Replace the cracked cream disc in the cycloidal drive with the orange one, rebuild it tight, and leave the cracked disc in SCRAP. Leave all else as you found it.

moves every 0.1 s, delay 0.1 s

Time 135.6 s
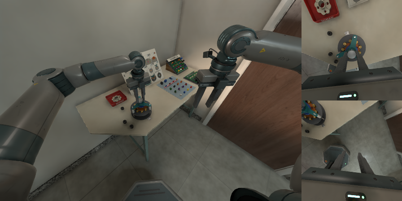C545 R560587331500600500600500507050e640534308 L483617371500600500584500554033e407556333

hold
hold
L499500499500500500514
hold
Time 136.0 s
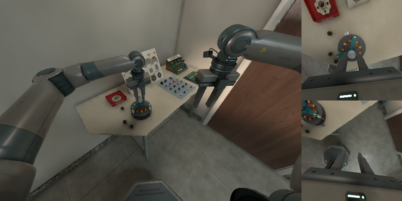C545 R560587331500600500600500507050e640533308 L483617370500600500584500554033e407556333

hold
hold
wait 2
L499495499
L499491499
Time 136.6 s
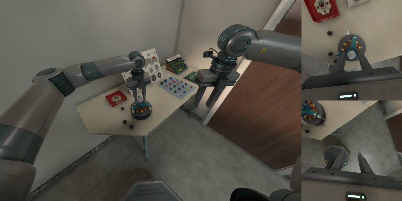C545 R560587331500600500600500507050e640533308 L483617370500600500584500554047e407556333

L499485499
L498482497500499499494
L491481490500495499500
L480484481500490500500
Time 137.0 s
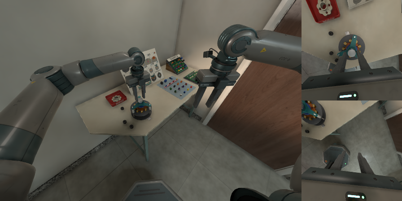C545 R560587331500600500600500507050e640533308 L483612370500600500583500555041e407554333

L467492471500484500500e463496486
L459502463500481500500
L454512458500480500500
L455520458499480500500
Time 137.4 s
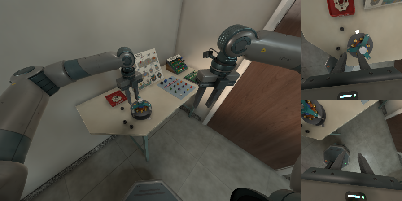C545 R560587331500600500600500507050e640534308 L472610360500600501572499570041e396552328

L459530462499481500500
L466540469499484500500
L478546480499490500500
L490547490499495500500
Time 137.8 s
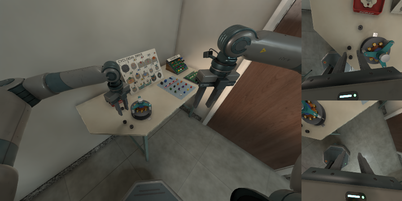C545 R560587331500600500600500507050e640534308 L459621348500600501555499584041e380559319

L497541496
L500532498
L500521499e501510499
L500512499
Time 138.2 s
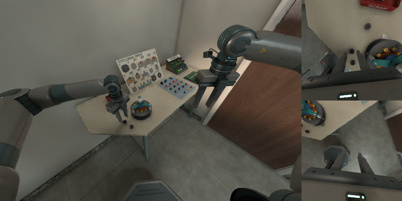C545 R560587331500600500600500507050e640534308 L457636346500600500552500585041e377568316

hold
L500502499
hold
hold
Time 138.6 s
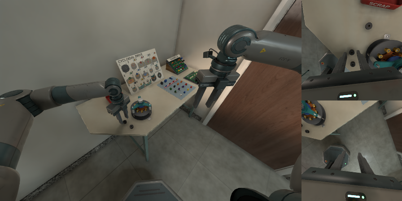C545 R560587331500600500600500507050e640534308 L457638346500600500552500585041e378569316

hold
L500507499
L500515499
L500518499
L500513499
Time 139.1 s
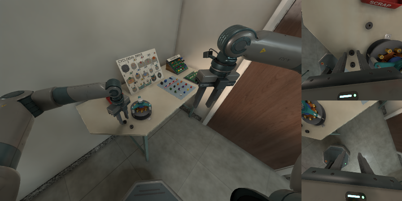C545 R560587331500600500600500507050e640534308 L457640347500600500552500585041e378571316

hold
L500502499
hold
hold
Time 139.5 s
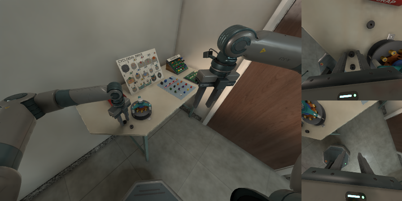C545 R560587331500600500600500507050e640534308 L457644347500600500552500585041e378573316

L499499499500500500460
hold
hold
hold
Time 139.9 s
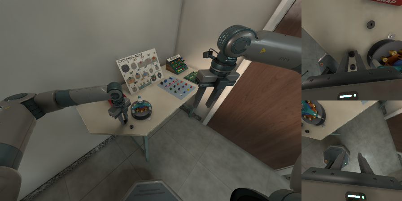C545 R560587331500600500600500507050e640534308 L457644346500600500553500585024e378573316

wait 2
L500496499
L500492499
L500487499
L500483500
L501476500500496500500
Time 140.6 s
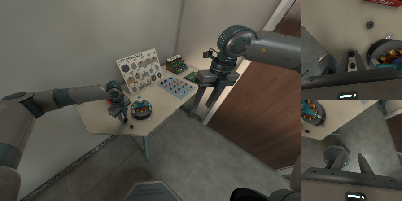C545 R560587331500600500600500507050e640534308 L457642346500600500552500585024e378572316

L502469501500492500500
L506460505500487500500
L511454509500485500500e512475512
L517452515500484500500e518471516
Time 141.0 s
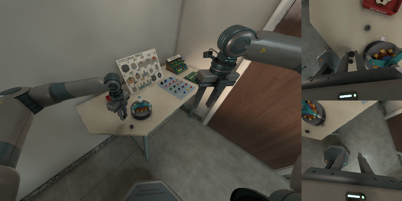C545 R560587331500600500600500507050e640534308 L459630348500600500543500590024e378567317

L521455518500484500500
L524462521500483500500
L525471522500483500500
L521488519500485500500
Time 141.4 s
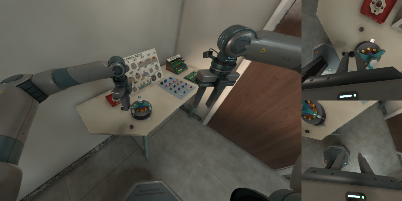C545 R560587331500600500600500507050e640534308 L466615355500600500524500597024e386557323

L515503513501488500500
L507510507501492500500
L502509502
L499505500
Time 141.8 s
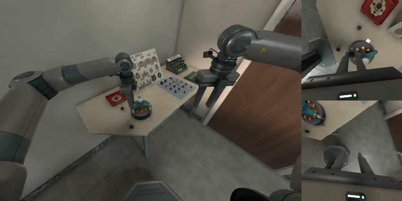C545 R560587331500600500600500507050e640534308 L471615359500600500510500600024e393556327

hold
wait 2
L500500498
L500501498
L500503498
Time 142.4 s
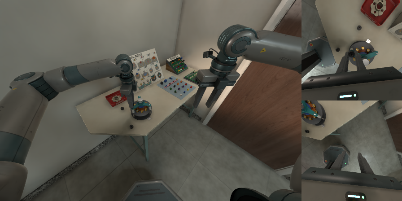C545 R560587331500600500600500507050e640534308 L471616359500600500510500600024e393557327

L500505499
L500506499
L499506499
L499506499
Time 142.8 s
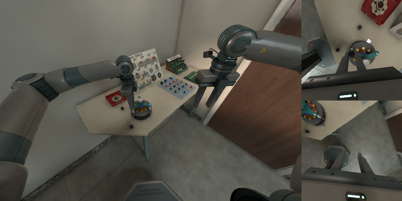C545 R560587331500600500600500507050e640534308 L471618359500600500510500600024e393558327

L499505499
hold
hold
hold
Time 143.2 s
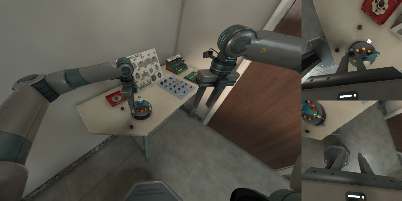C545 R560587331500600500600500507050e640534308 L471620359500600500510500600024e393559327

L500501498500524500500
L499501499500547500500
L499501499500564500500e502498501
L499501499500569500500
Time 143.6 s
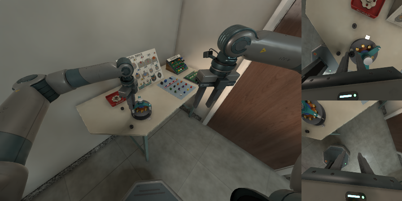C545 R560587331500600500600500507050e640534308 L471620359500600500533500594024e393559327

L499501499500570500500
L499501499500570500500
L499501499500570500500e502498501
L499501499500570500500
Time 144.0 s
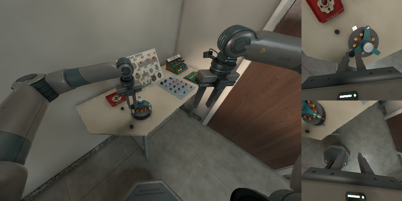C545 R560587331500600500600500507050e640534308 L471620359500600500596500528024e393559327

L499501499500570500500
L499501499500570500500
L499501499500570500500e502498501
L500501500500570500500
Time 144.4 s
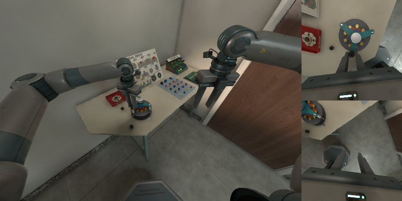C545 R560587331500600500600500507050e640534308 L471620359500600500584500446024e393558327

L500501500500570500500
L500501500500570500500
L500501499500570500500
L500501499500569500500e502499501
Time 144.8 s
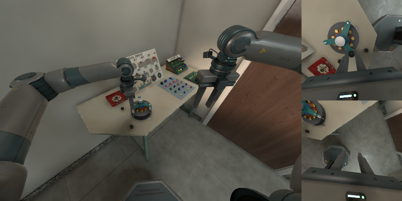C545 R560587331500600500600500507050e640534308 L471620360500600500525500403024e393557327

L500501499500569500500
L500501499500570500500
L500501499500570500500e502498501
L500501499500570500500
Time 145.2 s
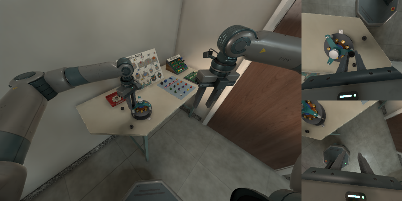C545 R560587331500600500600500507050e640534308 L471620360500600500435500424024e393557327

L500501499500570500500
L500501499500570500500
L500501499500570500500
L500501499500570500500e502499501
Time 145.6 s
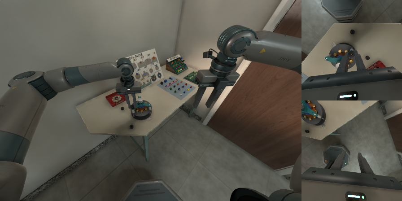C545 R560587331500600500600500507050e640534308 L471620360500600500400500498024e393556327

L500501499500567500500
L500501499500532500500
L500501499500486500510
L500501499500449500508
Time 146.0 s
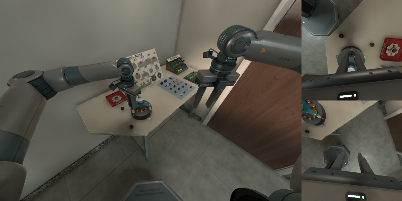C545 R560587331500600500600500507050e640534308 L471620360500600500418500558024e393555327

L500500499500434500500e500502500
L499498499500431500500
L499498499500431500500
L499499499500431500500e500501500
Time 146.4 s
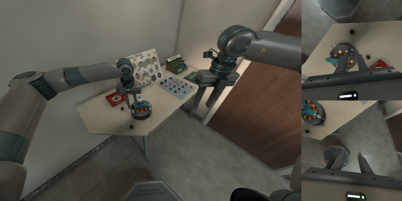C545 R560587331500600500600500507050e640534308 L471621359500600500402500482032e393556327

L499500499500431500500
L499499499500431500500
L499499499500431500500
L499499499500431500500e502500501
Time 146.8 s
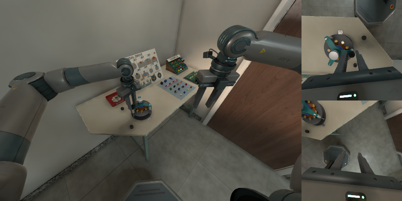C545 R560587331500600500600500507050e640534308 L471621359500600500449500414032e393557327

L500500499500431500500
L500499499500431500500
L500499499500431500500
L499499499500431500500
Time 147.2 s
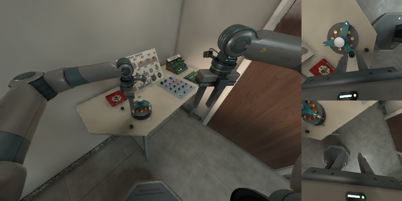C545 R560587331500600500600500507050e640533308 L471620359500600500531500405032e393557327

L499499499500431500500e500502500
L499499499500430500500
L500499499500430500500
L500499499500431500500
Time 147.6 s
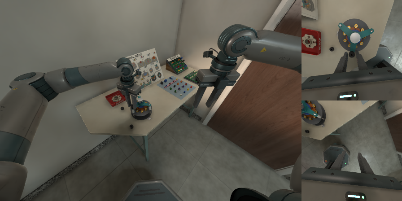C545 R560586331500600500600500507050e640533308 L471620360500600500592500461032e393557327

L500500499500431500500e500501500
L499500499500431500500
L499499499500431500500
L499499499500431499500
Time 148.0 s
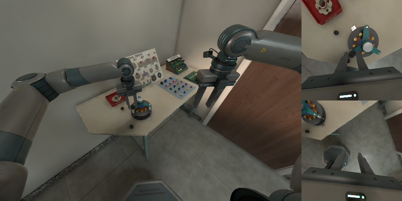C545 R560587331500600500600500507050e640534308 L471620359500600500590500544032e393558327

L499499499500431499500
L499499499500431500500e500502500
L499499499500445500500
L500499499500468500500
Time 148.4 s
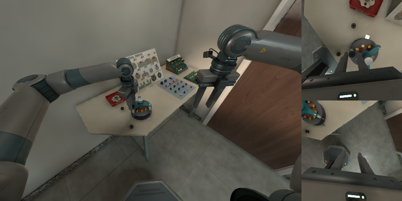C545 R560587331500600500600500507050e640533308 L471620359500600500527500596032e393559327

hold
hold
hold
L499499499501504500468
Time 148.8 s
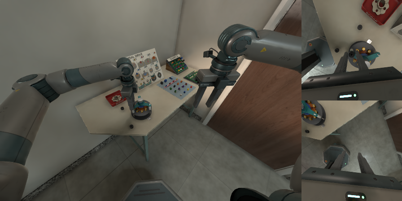C545 R560586331500600500600500507050e640533308 L471620359500600500509500600032e393559327

L499499499501524500500
L499498499500547500500
L499498499500563500500
L499498499500568500500e502497501
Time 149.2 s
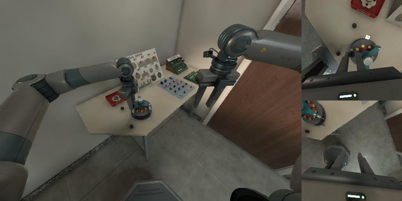C545 R560586331500600500600500507050e640533308 L471620359500600500543500590024e393559327

L499498499500569500500
L499498499500569500500
L500498499500569500500
L500498500500569500500e502497501
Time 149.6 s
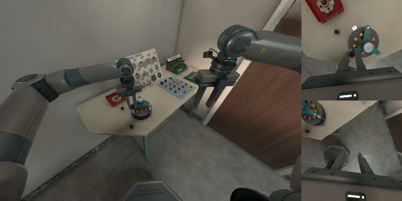C545 R560587331500600500600500507050e640534308 L471621359500600500596500528024e393559327

L500498500500569500500
L500498500500569500500
L500498500500569500500
L500498499500569500500e501495501
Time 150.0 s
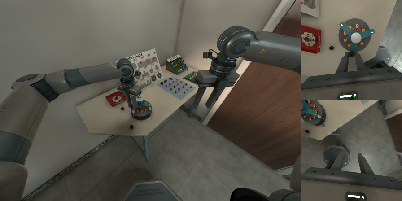C545 R560587331500600500600500507050e640534308 L471621359500600500584500446024e393559327

L500498499500570500500
L500498499500570500500
L500498499500569500500
L500498499500569500500
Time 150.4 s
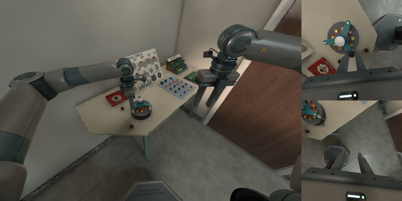C545 R560587331500600500600500507050e640533308 L471620359500600500525500403024e393557327

L500498499500569500500e502497501
L500498499500570500500
L500498499500569500500
L500498499500569500500
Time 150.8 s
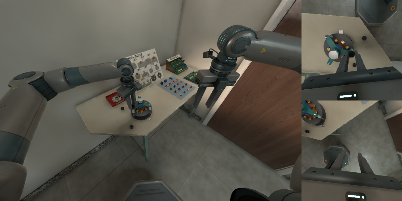C545 R560587331500600500600500507050e640534308 L471621359500600500435500424024e393556327

L500498499500569500500
L500498499500570500500e502498501
L500498499500570500500
L500498499500569500500
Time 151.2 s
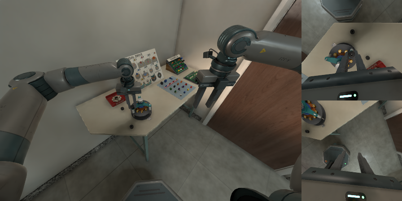C545 R560587331500600500600500507050e640534308 L471621359500600500400500499024e393557327

L500498499500566500500
L500498499500531500500e502499501
L500498499500485500510
L500498499500449500508
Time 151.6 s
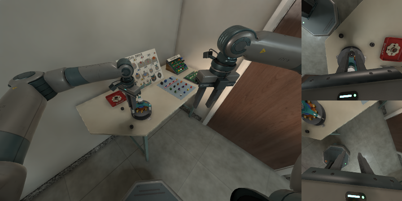C545 R560587331500600500600500507050e640534308 L471621359500600500417500556024e393556327

L500498499500434500500e502500501
L499499498500431500500
L498499499500431500500
L499499499500431500500
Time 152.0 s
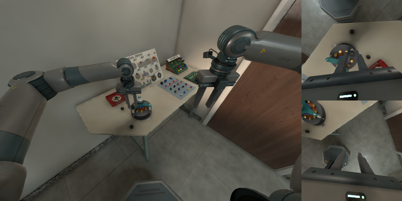C545 R560587331500600500600500507050e640534308 L472620359500600500402500482032e393556327

L499500499500431500500e502500501
L499500499500431500500
L499499499500431500500
L499499499500431500500
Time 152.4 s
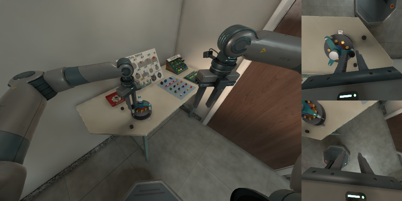C545 R560587331500600500600500507050e640533308 L471620360500600500449500414032e393556327

L500499499500431500500
L500499499500430500500e500502500
L500499499500430500500
L499499499500431500500
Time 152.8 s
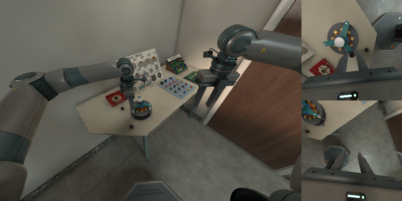C545 R560587331500600500600500507050e640534308 L471620360500600500531500405032e393557327

L499500498500431500500
L499499499500431499500e500501500
L499499499500431500500
L499499499500431500500
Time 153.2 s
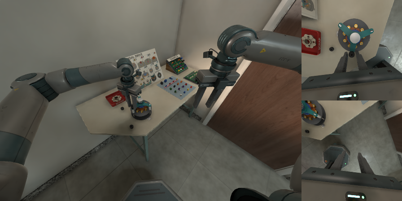C545 R560587331500600500600500507050e640533308 L471620359500600500592500461032e393558327

L500499499500431500500
L500499499500431500500
L499499499500431500500
L499499499500431500500e501503500
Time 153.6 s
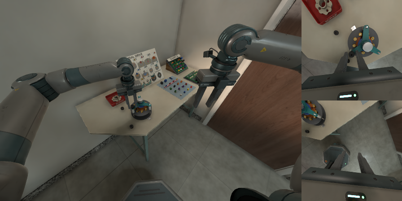C545 R560586331500600500600500507050e640533308 L471620359500600500594500534032e393558327

L499499499501431500500
L500499499501431500500
L500500498500445499500e500501500
L500500499500468499500
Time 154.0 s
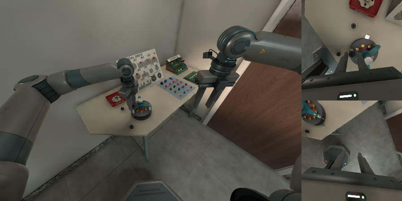C545 R560587331500600500600500507050e640534308 L471621359500600500527500596032e393560327

L499499499
hold
hold
L499499499500504500468
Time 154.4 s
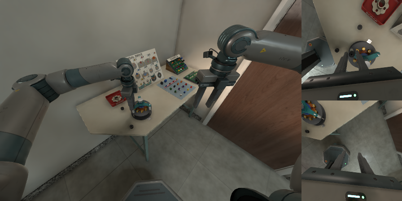C545 R560587331500600500600500507050e640534308 L471620359500600500509500600032e393559327

L499499499500524500500
L499499499500546500500
L499499499500562500500
L499499499500568500500
